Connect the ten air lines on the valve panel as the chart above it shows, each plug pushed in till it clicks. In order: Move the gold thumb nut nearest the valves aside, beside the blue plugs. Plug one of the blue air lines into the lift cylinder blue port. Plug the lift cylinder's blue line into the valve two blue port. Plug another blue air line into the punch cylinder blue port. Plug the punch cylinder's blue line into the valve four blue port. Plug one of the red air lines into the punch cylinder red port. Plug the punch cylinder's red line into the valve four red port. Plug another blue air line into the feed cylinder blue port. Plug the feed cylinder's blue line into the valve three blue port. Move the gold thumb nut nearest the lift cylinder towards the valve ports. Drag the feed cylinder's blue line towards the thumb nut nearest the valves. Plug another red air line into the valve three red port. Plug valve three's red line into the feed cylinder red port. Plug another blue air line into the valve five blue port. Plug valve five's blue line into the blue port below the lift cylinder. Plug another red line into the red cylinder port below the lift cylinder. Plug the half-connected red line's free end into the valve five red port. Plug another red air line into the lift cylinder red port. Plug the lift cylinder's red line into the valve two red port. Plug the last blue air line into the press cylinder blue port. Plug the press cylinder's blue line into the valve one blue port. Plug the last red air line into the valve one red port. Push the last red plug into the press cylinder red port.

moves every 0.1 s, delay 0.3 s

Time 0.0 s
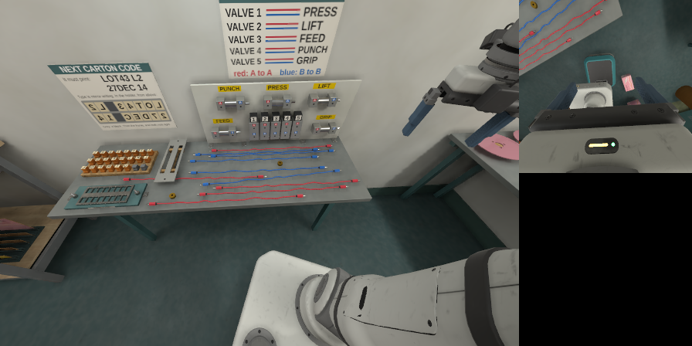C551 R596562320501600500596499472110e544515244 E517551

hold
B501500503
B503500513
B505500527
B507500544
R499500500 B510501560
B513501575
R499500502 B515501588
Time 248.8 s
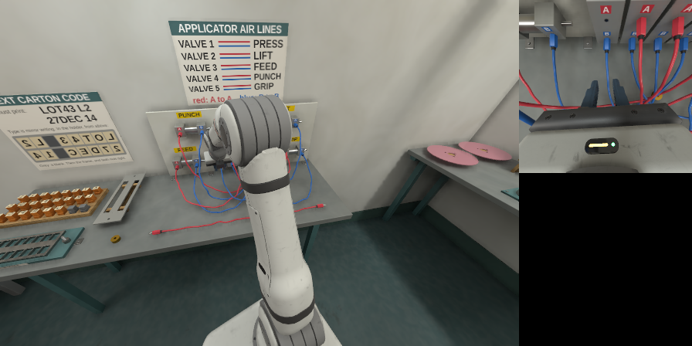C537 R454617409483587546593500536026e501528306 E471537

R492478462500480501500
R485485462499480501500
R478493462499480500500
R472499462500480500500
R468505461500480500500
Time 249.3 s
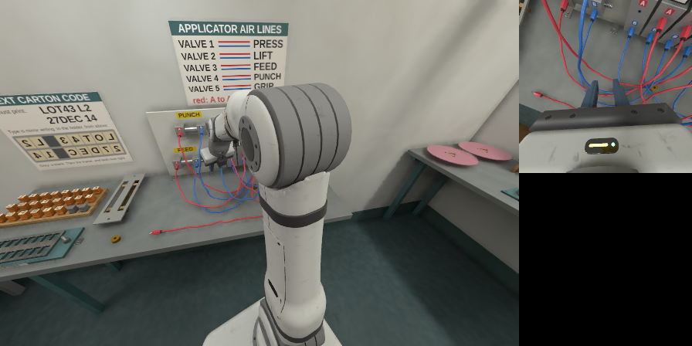C537 R452603388467587537575500566026e510522288 E471537

R464509461499479500500
R461512462499479501500
R459513464499480501500
R459514466500480501500
R459516469500480501500
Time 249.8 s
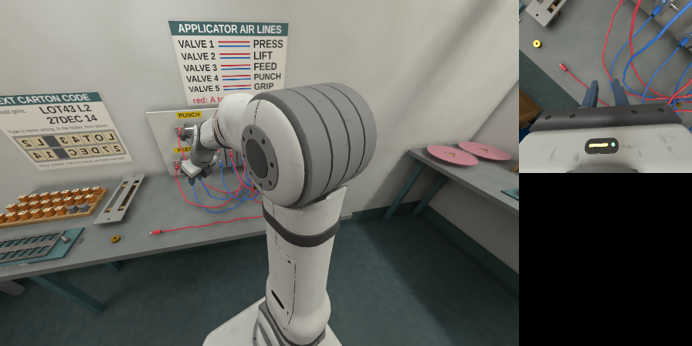C537 R435606367457587523546500589026e510521283 E471537

R459517473500480501500
R458517477499480500500
R458521481499480500500
R459527486500481501500
R468532490500484501500
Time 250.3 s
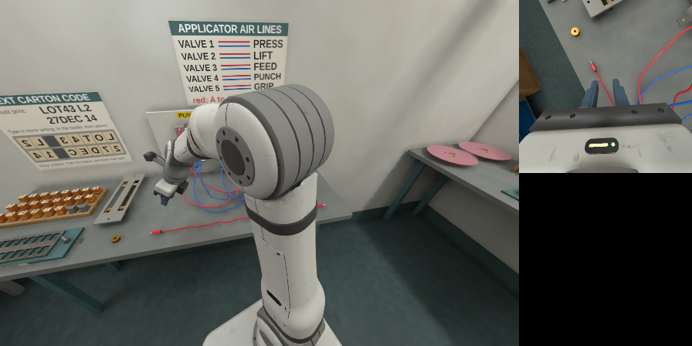C537 R416614352451587508515499599026e504523287 E471537

R480535494499488501500
R490537498500493501500
R497538500500496501500
R500527499500498500500
R501512500
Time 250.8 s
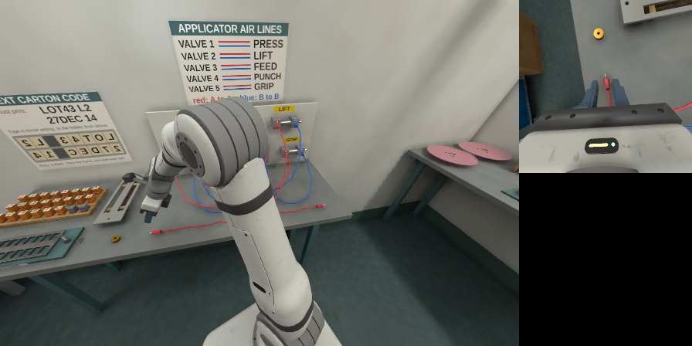C537 R400632346451587493485500599026e487529300 E471537

hold
hold
R499511500500498500500
R498521500500496501500
R498522500500496500500
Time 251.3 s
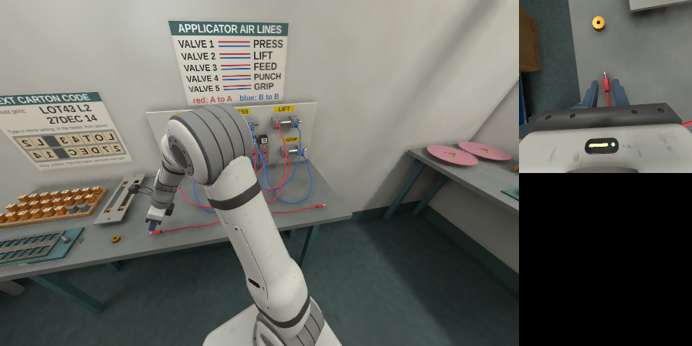C537 R400639346451587492484500599026e484531302 E471537

R500515500500498500500
R500511499
R501510500
R500506500
hold
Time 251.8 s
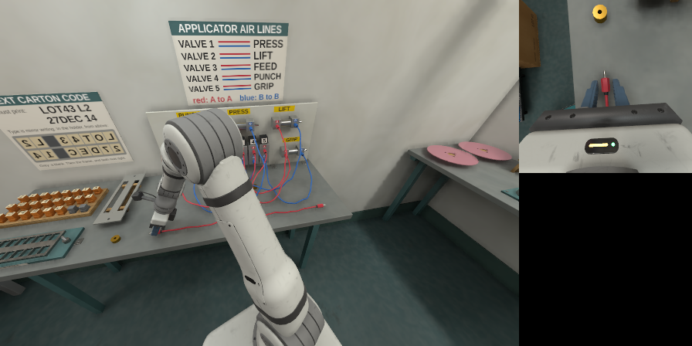C537 R399648346451587489479500598026e479535307 E471537

hold
R500500500500500500474
hold
hold
hold
hold
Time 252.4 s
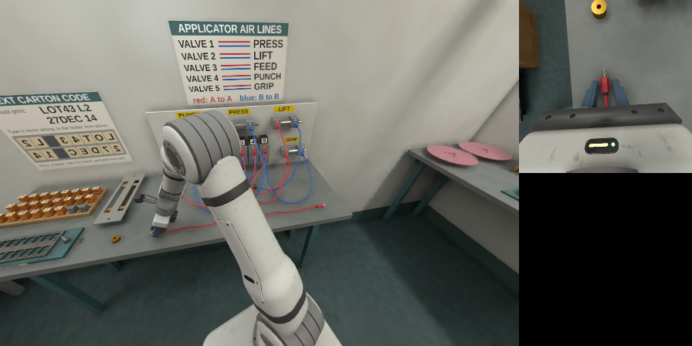C537 R399650346451587489479500598023e478535307 E471537

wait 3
R500480500500501500500
R501462500500503500500
R505453501500506500500
R509455503499509500500
R514455506498514500500
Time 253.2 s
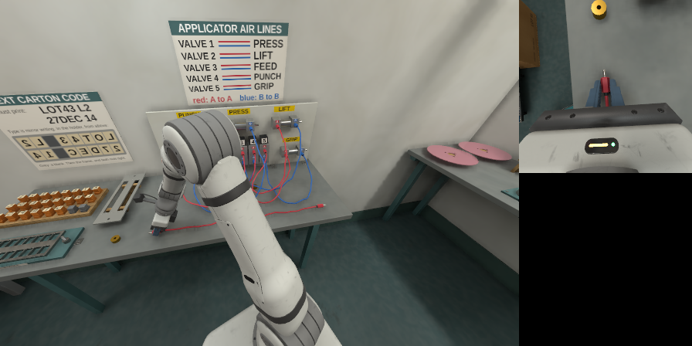C537 R399644346451586490480500598015e482533304 E471537

R518454506498518500500
R520457507498519499500
R521461508498519499500
R522464510498519500500
R523465511499519500500
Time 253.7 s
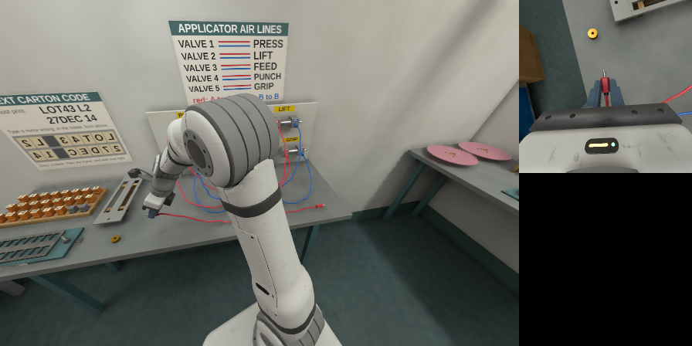C537 R406620348449586500504502600015e497525292 E471537

R524468513499520500500
R525470515498520500500
R527473518498519500500
R529476521498519500500
R530480525499520500500
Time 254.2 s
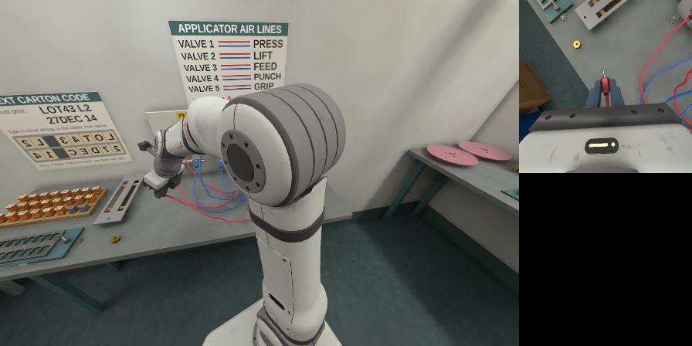C537 R418602354452586515539506592015e509521282 E471537

R531484528499520500500
R530491532499519501500
R528498536499519501500
R526506542499520500500
R524514546499520500500
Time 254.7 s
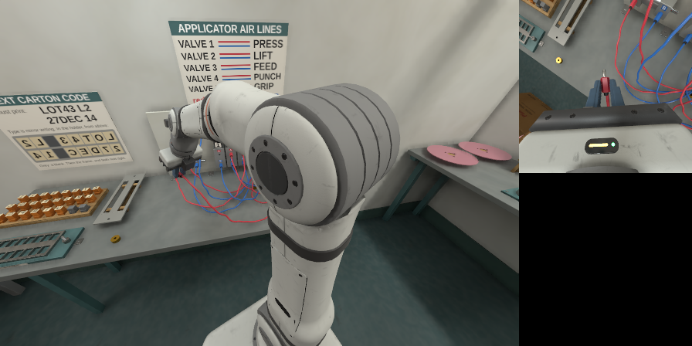C537 R432591365458587527566509574015e513521278 E471537

R521521548499518501500
R518525548500517501500
R516528548500516501500
R513529548500514501500
R510527546500512501500
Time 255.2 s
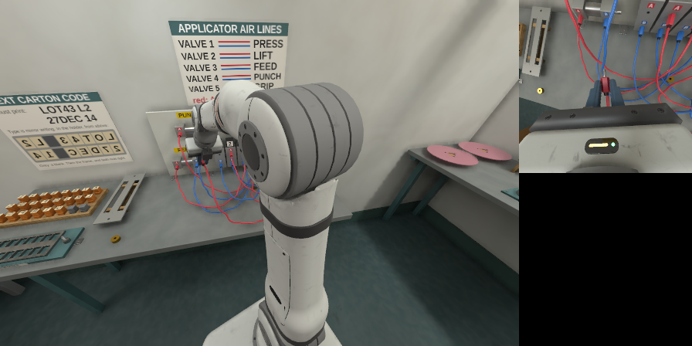C537 R446595388468587538588512547015e509522288 E471537

R507525542500510501500
R503521538500507500500
R498519536500505500500
R494516535
R493514533
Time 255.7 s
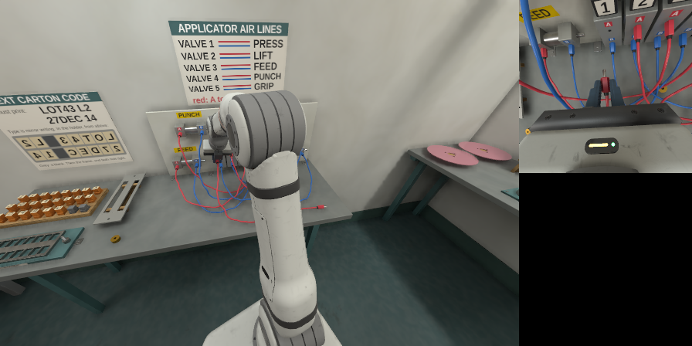C537 R452609413476587544596514524016e502528307 E471537

R495508521501500500500
hold
hold
hold
hold
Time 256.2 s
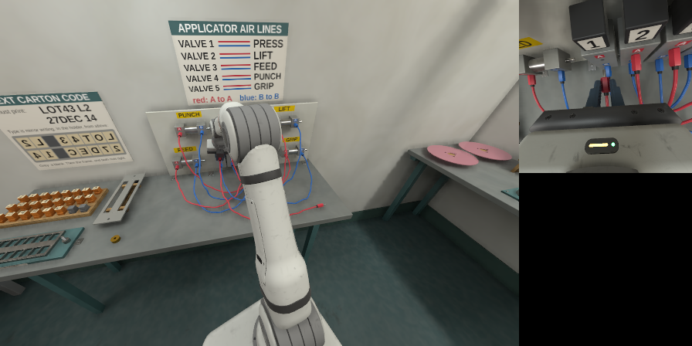C537 R450618429479587545597514519016e497536322 E471537

hold
hold
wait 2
R499500504
R498500508
R498501510
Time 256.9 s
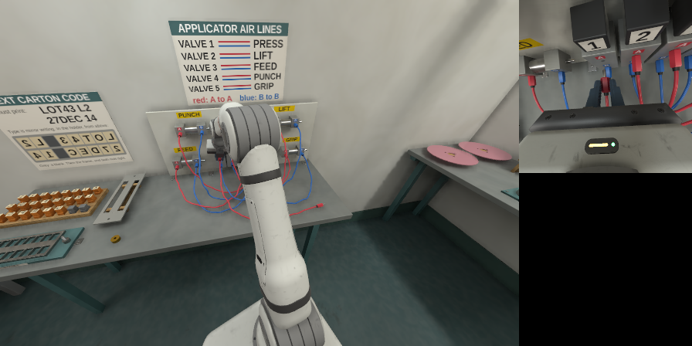C537 R449617429478587545597514519016e496536322 E471537

R498500510
R498499510
R498500511
R498500511
R497500512
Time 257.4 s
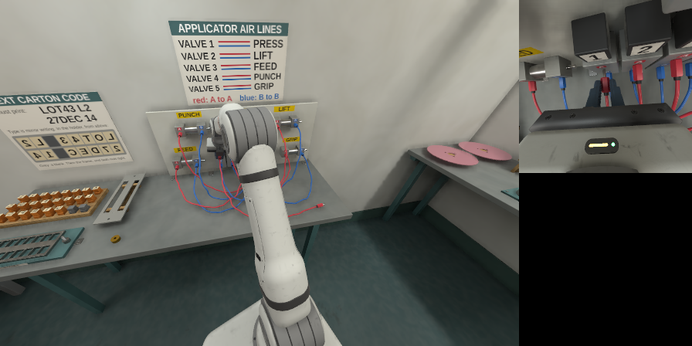C537 R448617434479587545597514519016e495539326 E471537

R498500512
R497500513
R498500512
R499500508
R500500503
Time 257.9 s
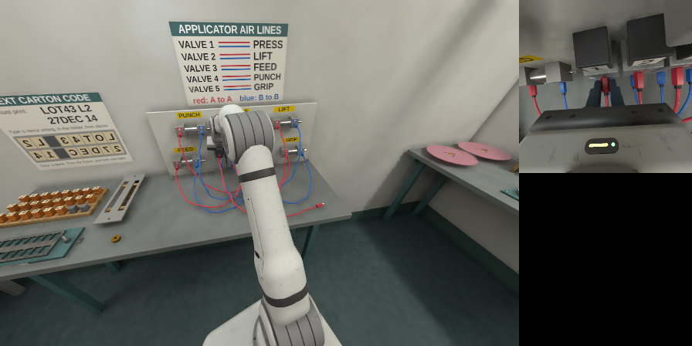C537 R448617438479587544597514519016e494541330 E471537

R501500498
R501500497
hold
hold
R501499497499501500510
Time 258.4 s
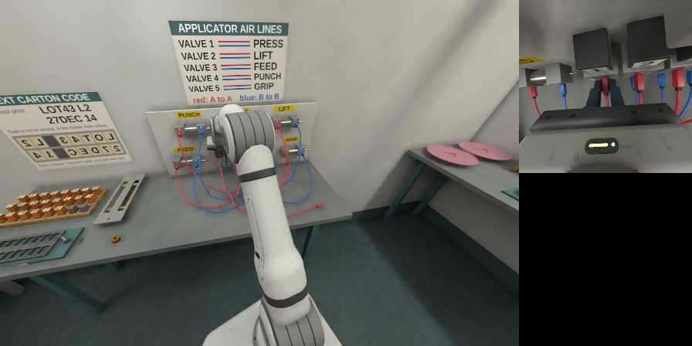C537 R448617437478586545597514520015e495541328 E471537

hold
hold
hold
hold
hold
R502492495
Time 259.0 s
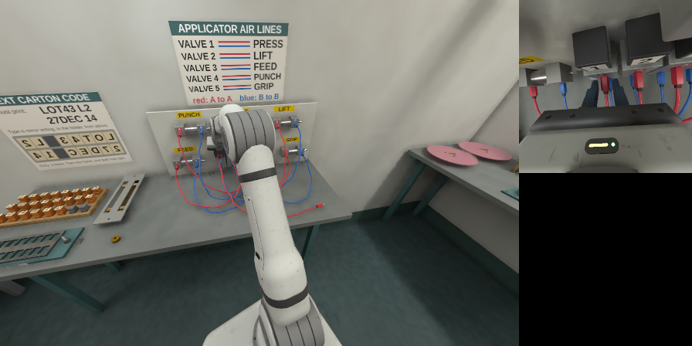C537 R448617436479587545597514519025e495540328 E471537

R506477486
R512468477500502499500
R517469472500505499500
R522477469500507499500
R529482466500510499500
R535487463500513499500
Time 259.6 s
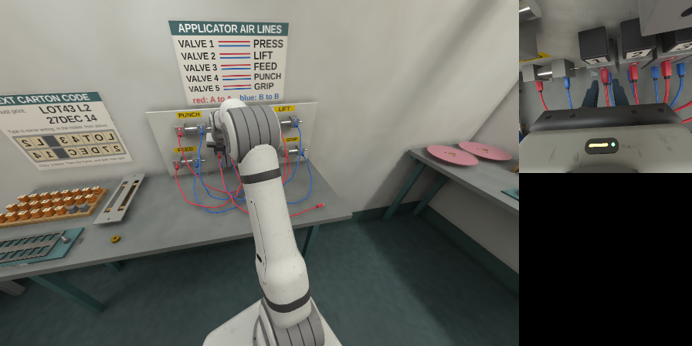C537 R451608430480587546598514517025e498534318 E471537

R538491462500514498500
R540494461499515498500
R541496461499516498500
R542498462499516498500
R543500463499516498500
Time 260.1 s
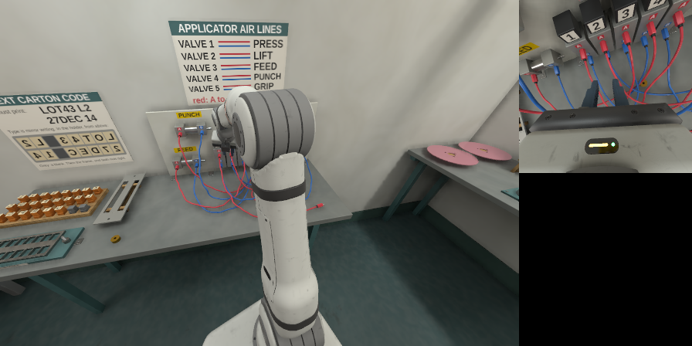C537 R469600411492587549599512496025e508524297 E471537

R546501465499516498500
R548503467499517497500
R549506470499517497500
R551509474499517498500
R553512479499517498500
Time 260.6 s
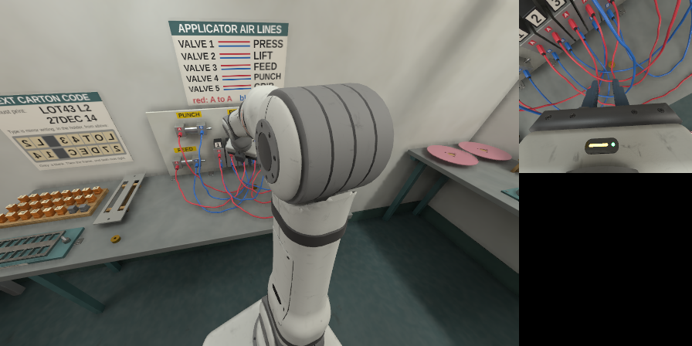C537 R492600392508587549594509467025e516521278 E471537

R554515485499516498500
R554517489499516498500
R554517493499516498500
R554517496498517498500
R555517499498517498500
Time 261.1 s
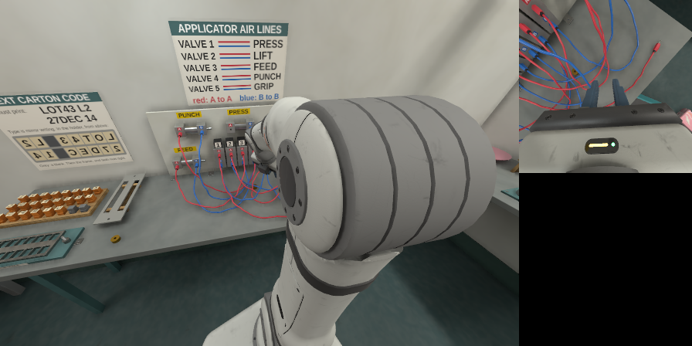C537 R517605381523587544582507443025e518521271 E471537

R555518502499517498500
R555518504499518498500
R553519507499517498500
R549523508498516498500
R539528506499514498500
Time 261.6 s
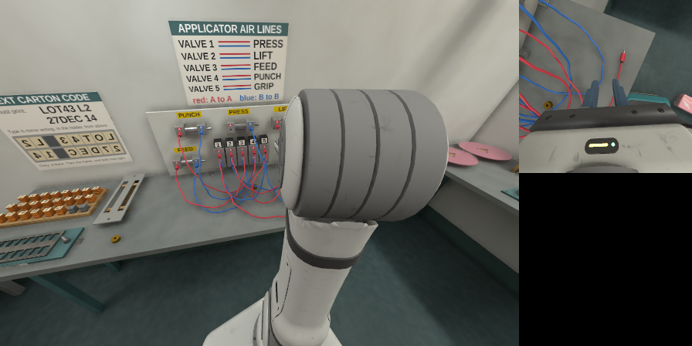C537 R548615380538587531559503420025e518521282 E471537

R526532504499510499500
R514534502500506499500
R506536501500504499500
R501530500
R499515500
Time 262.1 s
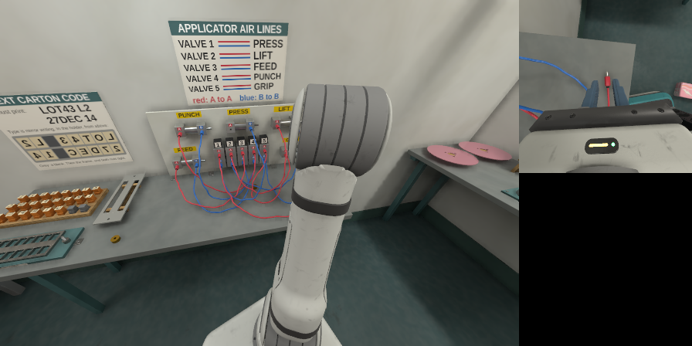C537 R567627382545587520540500408025e523524297 E471537

hold
hold
hold
R501511500500499500500
R502522500499498500500
